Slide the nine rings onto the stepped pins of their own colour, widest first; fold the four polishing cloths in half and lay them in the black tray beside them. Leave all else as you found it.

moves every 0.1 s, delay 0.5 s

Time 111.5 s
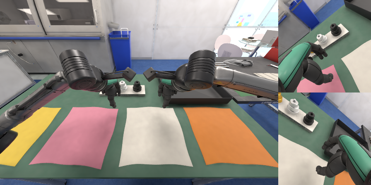C541 R522571325495600500500500600052t515513624i524580625m507580625r490540566l478539560e606538276 L471571324505600501501501400052t515487624i524420625m506420625r490460566l479461560e396561276 E500528

B486441500
B487442500
B487444500
B488446500
B488449500
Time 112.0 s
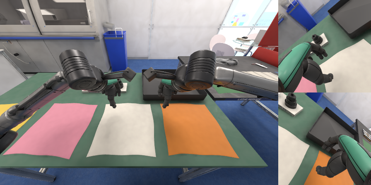C541 R522571325495600500500500600052t515513624i524580625m507580625r490540566l478539560e606538276 L471571324505600501501501400052t515487624i524420625m506420625r490460566l479461560e396561275 E500528

B489453500
B490457500
B492462500
B493467501
B494473500
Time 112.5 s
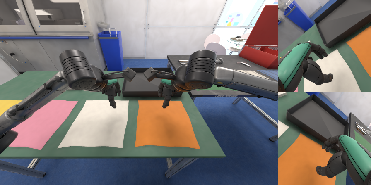C541 R522571325495600500500500600052t515513624i524580625m507580625r490540566l478539560e606538276 L471571324505600501501501400052t515487624i524420625m506420625r490460566l479461560e396561276 E500528

B495479500
B496485500
B498491500
hold
hold
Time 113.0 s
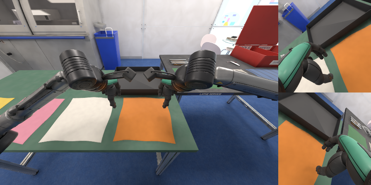C541 R522571325495600500500500600052t515513624i524580625m507580625r490540566l478539560e606538276 L471571324505600501501501400052t515487624i524420625m506420625r490460566l479461560e396561275 E500528

hold
hold
hold
hold
hold
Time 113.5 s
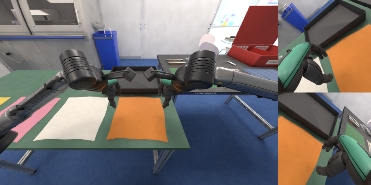C541 R522571324495600500500500600052t515513624i524580625m507580625r490540566l478539560e606538276 L471571324505600501501501400052t515487624i524420625m506420625r490460566l479461560e396561275 E500528

R500503499 L500503500
R500507499 L500507500
R500512498 L500512500500501500500
R500517498500501500500 L500517500
R501521497 L500521500
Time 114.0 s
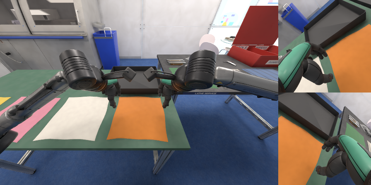C541 R522571325495600500500500600052t515513624i524580625m507580625r490540566l478539560e606538276 L471571324505600501501501400052t515487624i524420625m506420625r490460566l479461560e396561275 E500528

R501524497501501500500 L501524500500501500500
R501525497 L501525501
R500525498500501500500 L500525501501501500500
R500522499500501500500 L500521500
R500518499 L500517499500501499500
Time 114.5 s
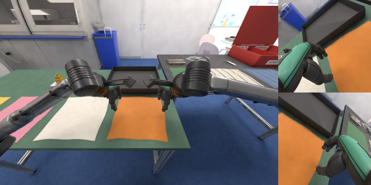C541 R523578324495600500500500600052t515513624i524580625m507580625r490540566l478539560e607541275 L472578324505600501500501400052t515487624i524420625m506420625r490460566l479461560e395564272 E500528

R500512500501501500500 L500512500
R500507500 L500507500
R500503500 L500503500
L500501500
hold
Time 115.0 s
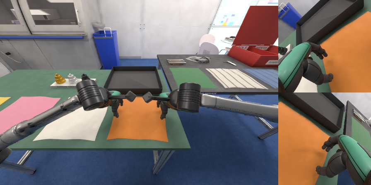C541 R523590323495600501502499600052t515513624i524580625m507580625r490540566l478539560e607546274 L472590324505600501498501400052t515487624i524420625m506420625r490460566l479461560e393568268 E500528

hold
hold
R500501500 L500501500
R500502500 L500502500
R500503499 L500503499
R500503499 L500503499
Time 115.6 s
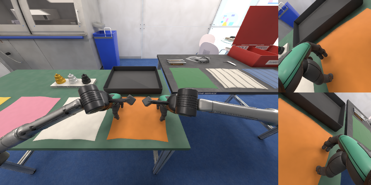C541 R523592323495600502503499600052t515513624i524580625m507580625r490540566l478539560e607546274 L472592324506600501497501400052t515487624i524420625m506420625r490460566l479461560e393569267 E500528

R500503500 L500503500
R500503500 L500503500
R500504500 L500503500
L500504500
Rt500501501m499500501 L500504500
R500503500
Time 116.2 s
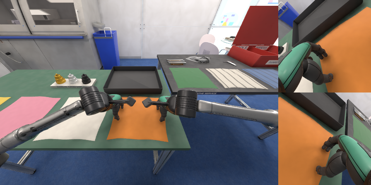C541 R523593323495600502503498600053t515513624i524580625m507580625r490540566l478539560e607547273 L472594324506600501497501400052t515487624i524420625m506420625r490460566l479461560e393569266 E500528

hold
Rt500501500 Lm500500501
hold
Rm500501500 L500504500
Rt500503500i500497500m500497500 Lt500497500i500503500m500502500
Rt500505500i500495500m500495500 Lt500495500i500505500m500505500
Li500505500
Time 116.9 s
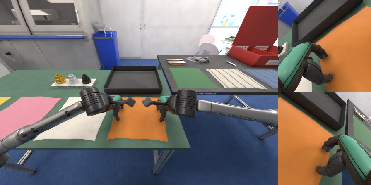C541 R523593323495600502503499600052t515513624i524580625m506580625r490540566l478539560e607547274 L472594325506600501498501400052t515487624i524420625m506420625r490460566l479461560e393570266 E500528

R500503500i500495500m500495500 L500503500t500495500i500505500m500505500
Rt500505500i500495500m500494500 Li500505500m500501500
Rt500505500 Lt500495500i500505500
Ri500496500m500494500 Lt500499500i500505500
Rt500506499i500496500m500499499 Li500505500
Ri500496500 Li500505500
Rt500501499i500496500 Li500505500
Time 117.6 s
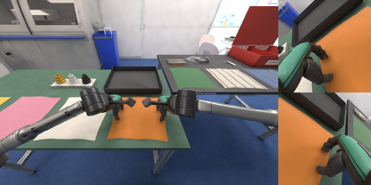C541 R523593323495600502503498600047t515513625i524573625m506578626r490540566l478539560e607547274 L472594325506600501497501400047t515487624i524427625m506422625r490460566l479461560e393570266 E500528

Ri500496500 Li500506500
Ri500496500 Li500506500
Ri500495500m500500501 Li500506500
R500503500i500495500 Li500506500
Ri500495500 Li500506500
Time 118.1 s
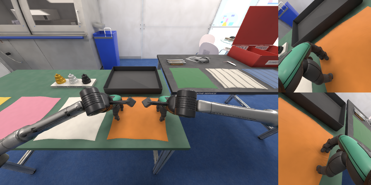C541 R523593323495600502503498600042t515515624i524567625m506576625r490540566l478539560e607547274 L472594325506600501498501400044t515487624i524435626m506421625r490460566l479461560e393570266 E500528

Rt500501501i500495500m500501500 Li500506500
R501504500i500495500 Li500506500
Ri500495500 L500504501i500506499
Ri500495500 Lt500497500i500506499
R500503500i500495500 Lt501483498i498507497m500507499r500500499l500500499
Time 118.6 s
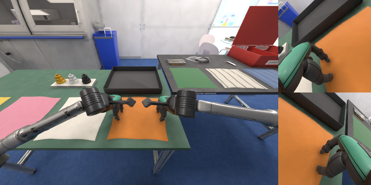C541 R523594323495600502503498600039t515514624i524560625m506576625r490540566l478539560e607547274 L472594325506600501497501400039t515487624i524444626m506422625r490460566l479461560e393570266 E500528

Ri500495500 L500503500t502469494i496511495m500513497r500500497l500500497
Ri500494499 Lt504459488i495514492m500519494l501500497
Rt501509499i499497499m500497500 L500503501t503466488i496513493m499517495r500500497
Rt502524496i497491496m500490498r500500498l501501498 Li496512494m499512497r500500497l501499497
Rt503537489i496487493m500484495r500500497 L500501500t504479491
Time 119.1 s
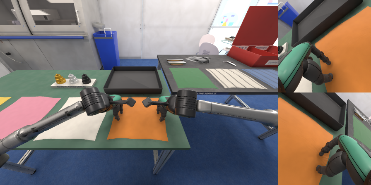C541 R523593323495600501503499600035t515515625i524553626m506577625r490540566l478539560e607547274 L472594325506600501497501400034t515486624i524453625m506422625r490460566l479461560e393570266 E500528

Rt504538487i496485493m499482494l501501497 L500502500t505482492m500505499r500500497
R500502501t503526489i496487493m499486495r500500497 L501502500t506484494m500505500r500500497l500500498
R500502500m500492499r500500497l500500498 L501502500t506484493m500506499l500500498
R500500500t505522491m500495500r500500497l500500498 L500500500t503511506i502494502m501493505r500500506l500501505
Rt506521491i495487493m500495500r500500497l500500498 Lt503507506m501498504
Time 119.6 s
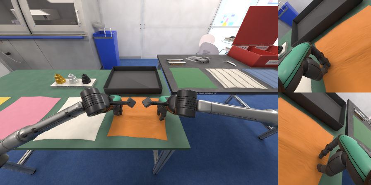C541 R523594323495600501503499600008t516533622i521543622m506568623r490540565l479539558e607547274 L472595325506600501498501400000t512455618i522458623m505444620r490460561l479460555e393570266 E500528

Rt506522490i495488493m500494499r500501497l500501498 L500500500
Rt506523489m500492498l500501498 Lt503502503m501500503l500500502
Rr500501497l500501498 Lt503500502m500501502
Rl500501498 Lt503499502m500502502
Rt506523489r500501498l500501498 Lt502498501m500503501
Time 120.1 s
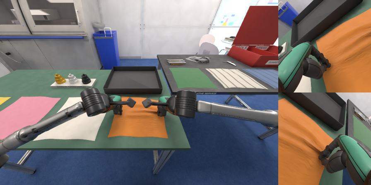C541 R523594323495600502503498600000t513542620i523543623m506556620r490540561l479540555e607547274 L472595325506600501498501400000t512457621i523456623m506444622r491460564l479461557e393570266 E500528

Lt502497501m500504501
Rr500501499 Lt502496500i500500501m500504500
Rr500502499 Li500498501m500505500
Lt502496499m500506499
Lt502493498i499503499m500503499
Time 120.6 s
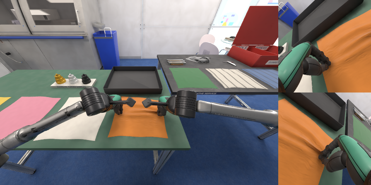C541 R523594323495600502503498600000t513542620i523543623m506556621r490541557l478542552e607547274 L472594325506600502498502400000t513457624i524452624m506447625r490460566l479461559e393570266 E500528

Lt504478492i497509496m499508495r500500499l500499499
Lt505465484i495515493m498514491r500500497l501500497
Lt507460479i493518491m498518489
Lr500500497l501500497
Lm497518490r500500497l500500497
Rt505522489i495488494 Lt506465481i494516492m498517491l500500498
